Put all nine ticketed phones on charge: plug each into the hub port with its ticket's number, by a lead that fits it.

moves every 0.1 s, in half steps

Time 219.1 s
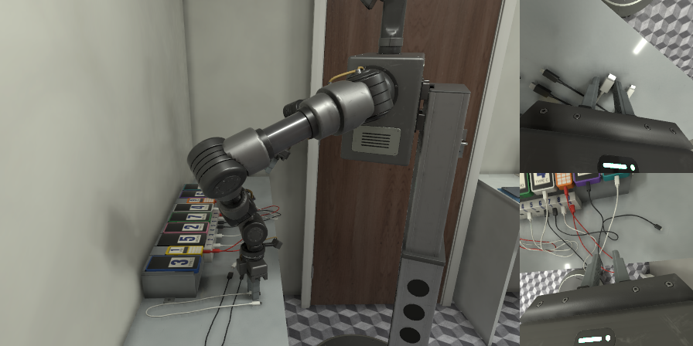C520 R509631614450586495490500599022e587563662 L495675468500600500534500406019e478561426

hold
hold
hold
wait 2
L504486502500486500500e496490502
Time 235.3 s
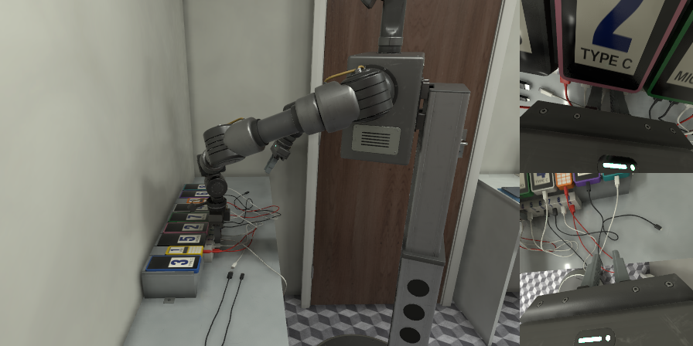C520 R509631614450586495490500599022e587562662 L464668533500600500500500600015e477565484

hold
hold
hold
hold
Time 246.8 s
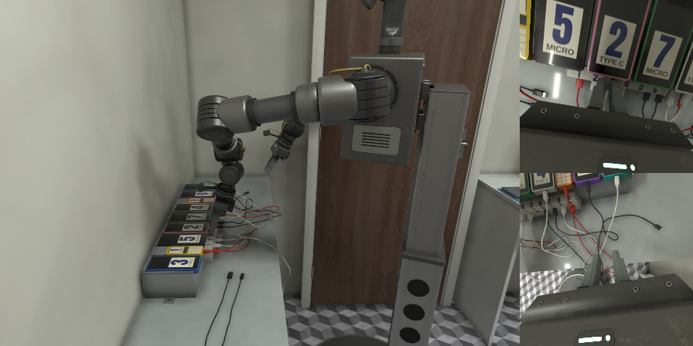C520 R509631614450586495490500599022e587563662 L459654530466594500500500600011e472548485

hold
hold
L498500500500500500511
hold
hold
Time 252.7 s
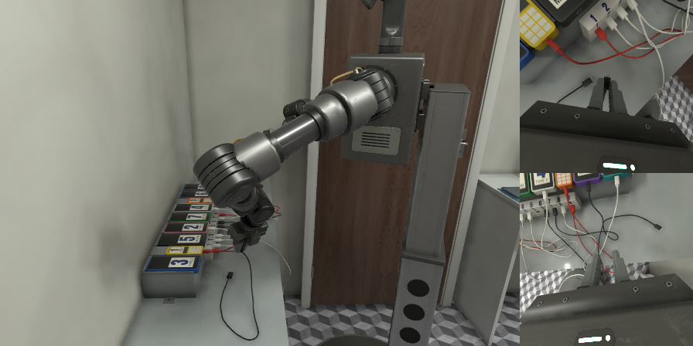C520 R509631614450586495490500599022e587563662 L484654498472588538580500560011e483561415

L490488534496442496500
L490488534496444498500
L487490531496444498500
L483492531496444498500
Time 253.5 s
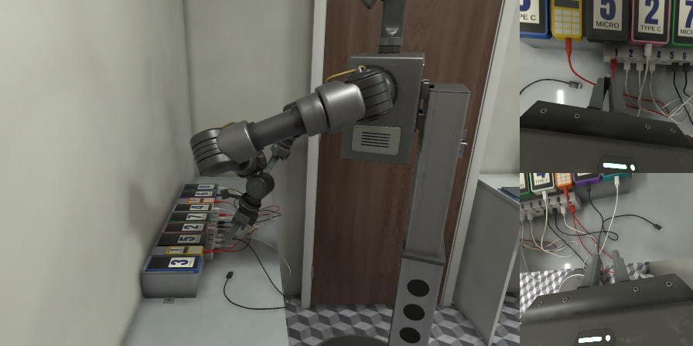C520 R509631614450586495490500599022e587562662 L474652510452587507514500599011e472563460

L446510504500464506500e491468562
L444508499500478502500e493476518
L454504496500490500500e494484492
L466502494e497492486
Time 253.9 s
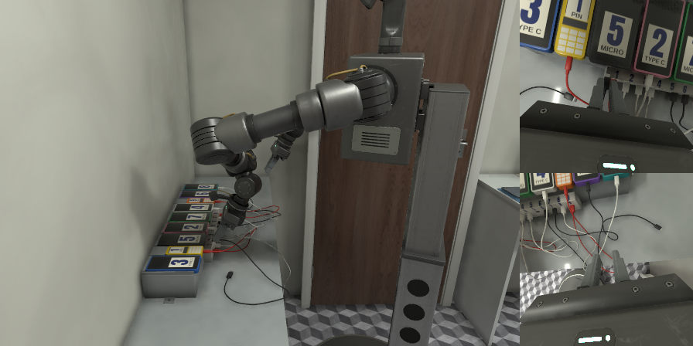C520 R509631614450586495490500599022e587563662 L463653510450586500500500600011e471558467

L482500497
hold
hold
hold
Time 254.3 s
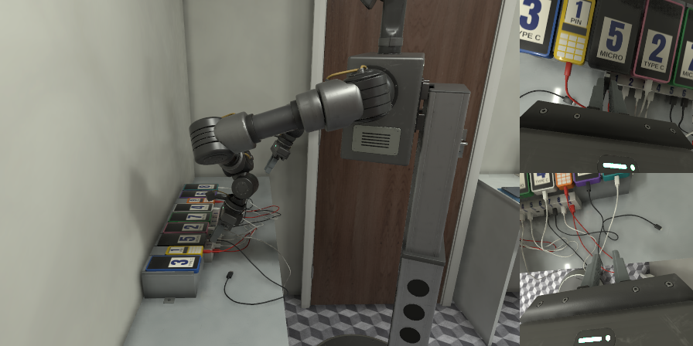C520 R509631614450586495490500599022e587563662 L462653510450586500500500600011e471558466

L498502498
L496502498
L494502498
L492500500
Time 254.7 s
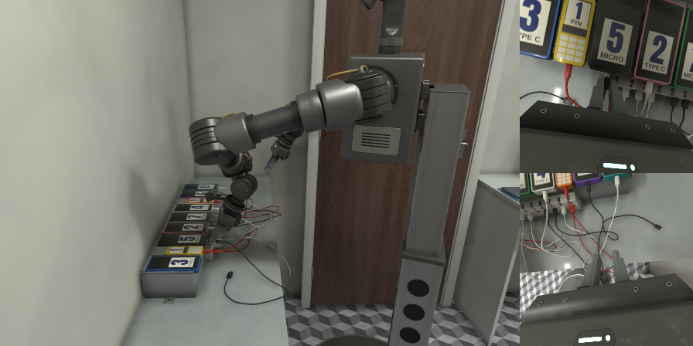C520 R509631614450586495490500599022e587563662 L461653510450586500500500600011e471558465

L488498499
L482500499
L478500499
L474500501
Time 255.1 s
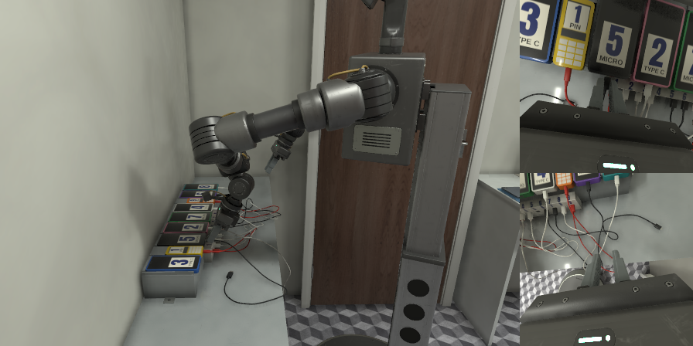C520 R510631614450586495490500599022e587563662 L459653510451587500500500600011e470557464

L474500499500498502500
L482500499
L490500500
L498500500
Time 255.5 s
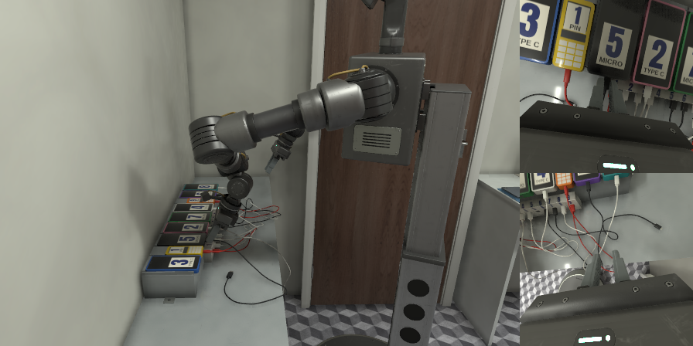C520 R509631614450586495490500599022e587563662 L459653510451587500499500600011e470557464

L500500500
hold
hold
hold
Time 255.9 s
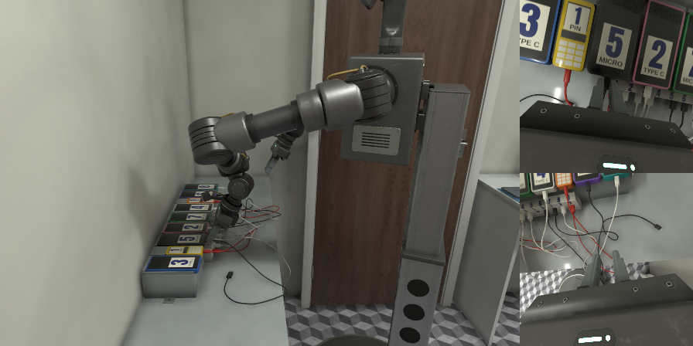C520 R509631614450586495490500599022e587563662 L459653510450587500499500600011e470557464

L500500500500500500514
hold
hold
hold
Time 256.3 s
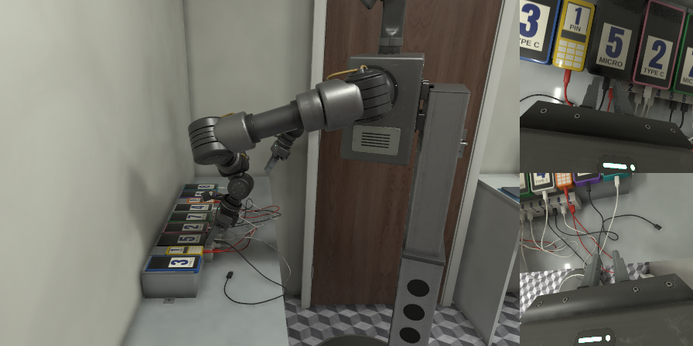C520 R509631614450586495490500599022e587563662 L459653510450587500499500600025e470557464

hold
hold
L506486500500502500500
L518462501500506500500
L528448495500520498500
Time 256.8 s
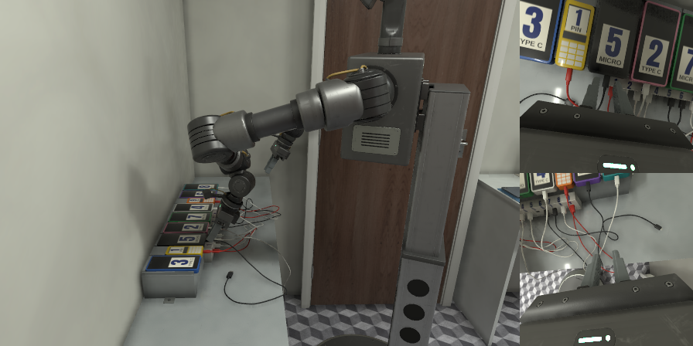C520 R509631614450586495490500599022e587563662 L461650510450587501501500600025e470555464

L537452486498540496500
L538468468498554494500
L534488448498558492500
L533500431498560492500
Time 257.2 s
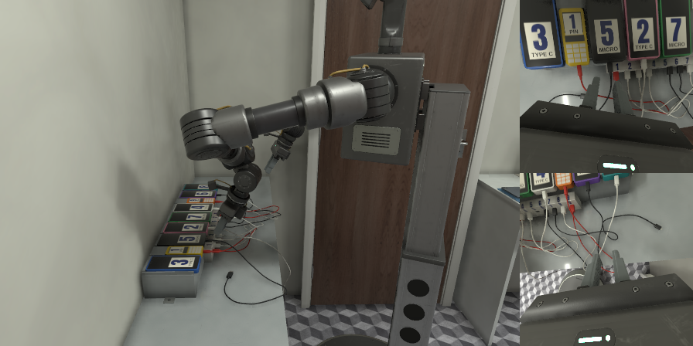C520 R509631614450586495490500599022e587563662 L468643504457589516535500594025e469550446

L533504427496560494500e539492340
L531504427496560496500e549486354
L531506431496560494500
L529516441496560494500
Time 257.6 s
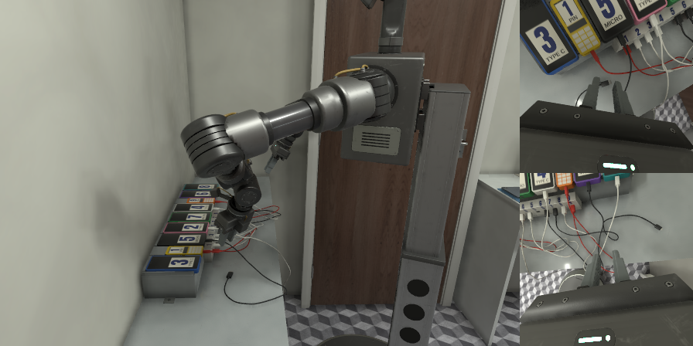C520 R509631614450586495490500599022e587563662 L475644489471591529571501570025e478547416

L524532453496560496500
L515550469496558496500
L509562484494556498500
L506564494494552498500
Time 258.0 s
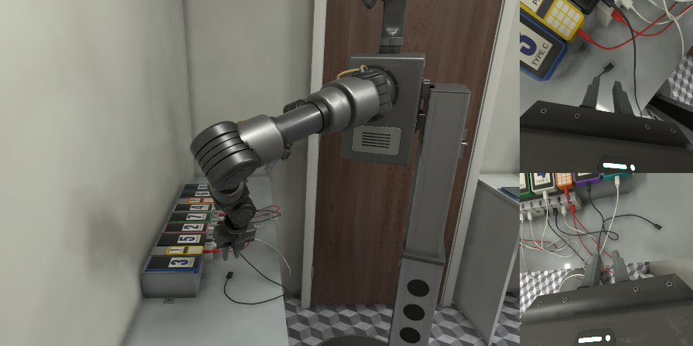C520 R509631614450586495490500599022e587563662 L479653482487593535594500535025e483550408

L506556500496544498500
L504544500496534500500
L504534500496524500500
L502522498498516500500e491506518
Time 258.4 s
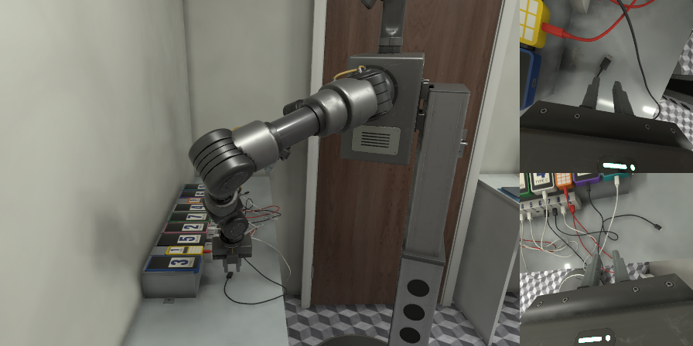C520 R509631614450586495490500599022e587563662 L479663482497594534600500509025e481554413

L500510498
hold
hold
L497510514500502500500
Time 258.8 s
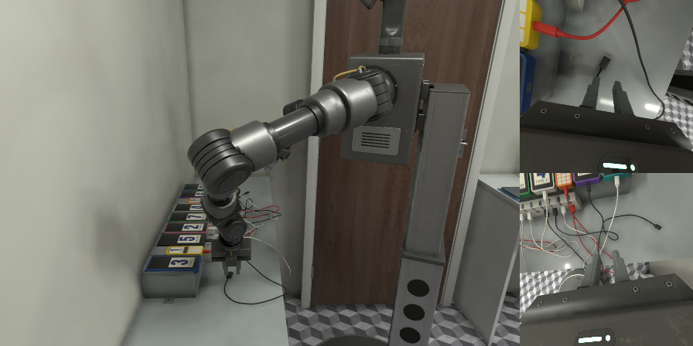C520 R509631614450586495490500599022e587563662 L479665482498594534600500506025e481554414

L491520530
L488526538500504500500
L488526534500504500500
L491524526
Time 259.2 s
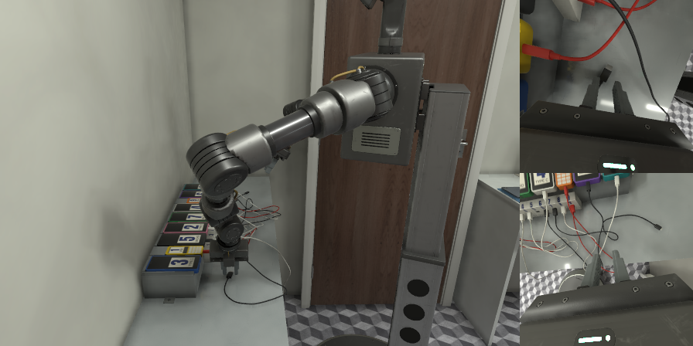C520 R509631614450586495490500599022e587563662 L477670488499594534600500503025e478558421

L493522518500502500500
L498518510
L498514502
L500508500
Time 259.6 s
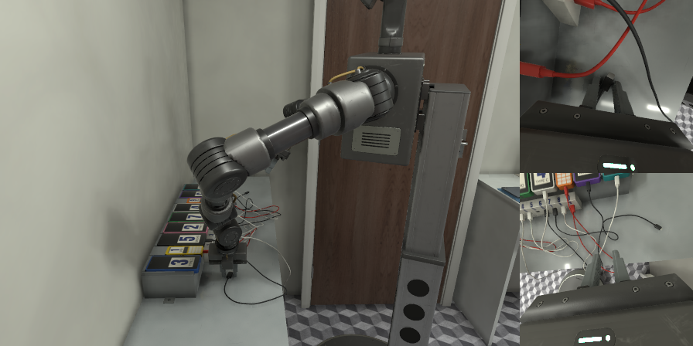C520 R509631614450586495490500599022e587563662 L476674491499594534600500502025e478561425

hold
hold
L500502500500500500475
hold
hold
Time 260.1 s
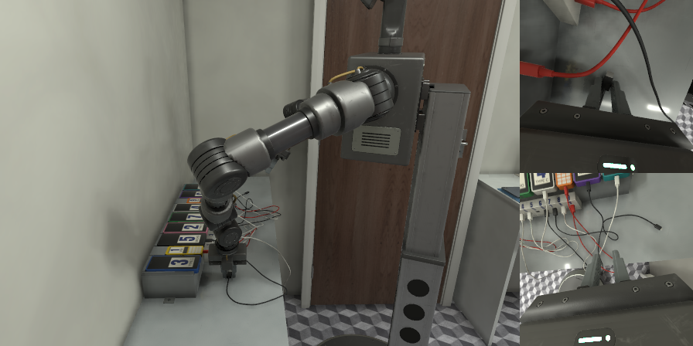C520 R509631614450586495490500599022e587563662 L476674491499594534600500502015e478561425

hold
hold
hold
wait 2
L506474496500496500500
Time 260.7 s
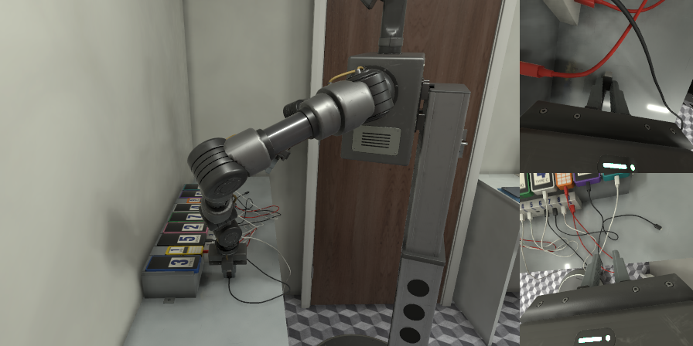C520 R509631614450586495490500599022e587563662 L476674491499594534600500502015e478561425

L512444491500490500500
L519414489500480500500
L522400495500470500500e502444462
L525404519500458500500e492454490
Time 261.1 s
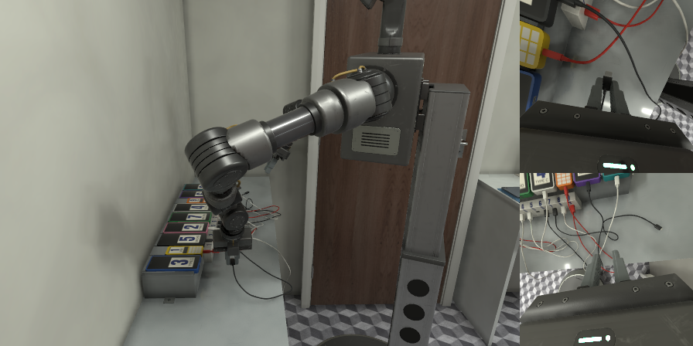C520 R509631614450586495490500599022e587563662 L480658489494594534599500516015e479552417

L526420547500448500500e476470535
L526448579500442500500
L523474601498440500500
L519488611498438500500
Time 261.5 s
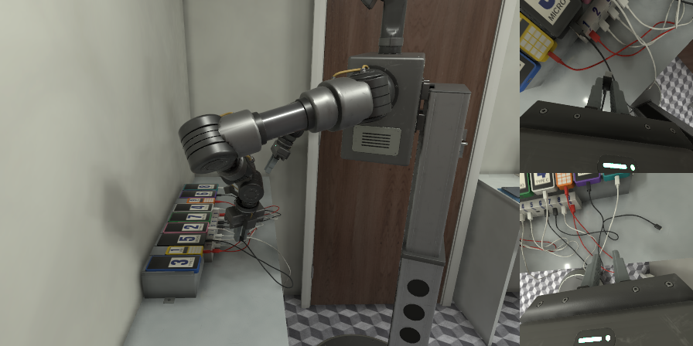C520 R509631614450586495490500599022e587563662 L485646503482594529585500553015e472550434

L513492613500438500500
L503498612500438500500
L493504610500438500500e512498683
L487508608500440500500e527504659
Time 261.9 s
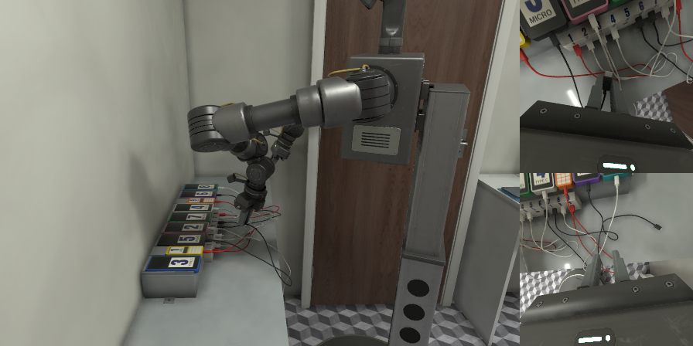C520 R509631614450586495490500599022e587563662 L486646527471594518554500584015e470551473

L483514605500440500500
L478534591500438500500
L469554575500442500500
L462570550500454500500
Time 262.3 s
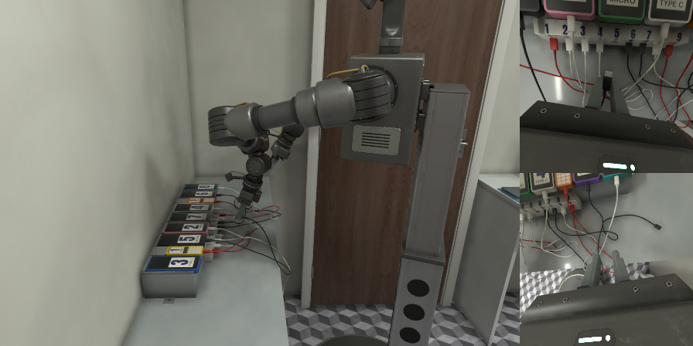C520 R509631614450586495490500599022e587563662 L481652547467594504513501599015e479557498

L455574528502470502500
L452568508502486502500
L452552500
L458530496
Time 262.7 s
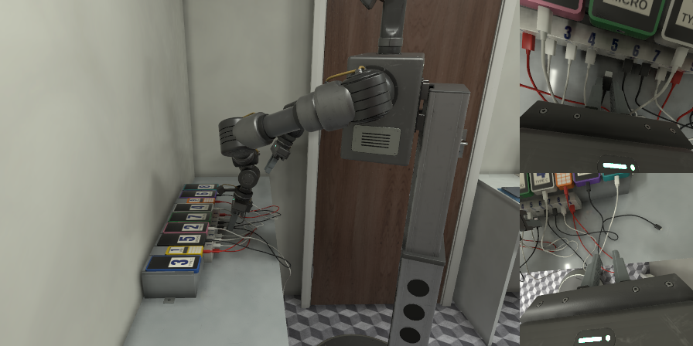C520 R509631614450586495490500599022e587563662 L472666551466594499499501600015e485565502

L466514496
L478502497
hold
hold
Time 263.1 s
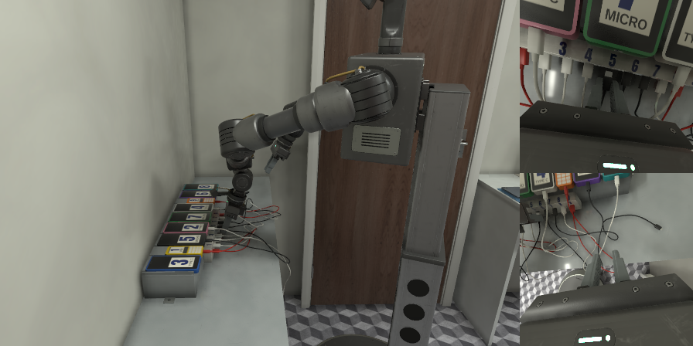C520 R509631614450586495490500599022e587563662 L467667550466594500500500600015e484566501

hold
L498502498
L494502498
L492500498
L490500498
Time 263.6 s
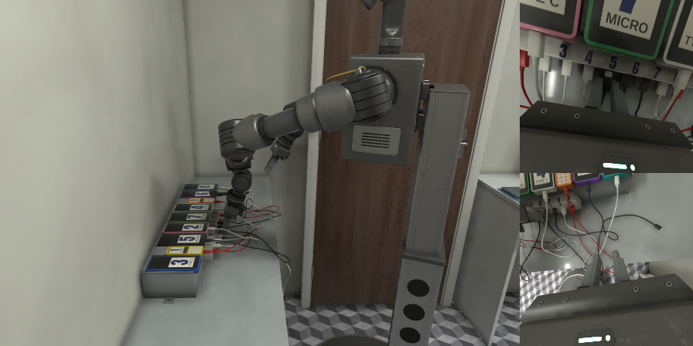C520 R509631614450586495490500599022e587563662 L466667550466594500500500600015e484566501

L488500499
L484500499
L478500499
L474500499
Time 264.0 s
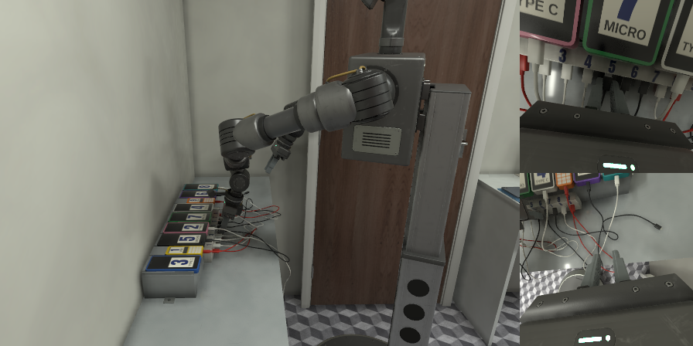C520 R510631614450586495490500599022e587563662 L465667550467594500500500600015e484566501

L468500499
L464500498
L464500498
L474500497
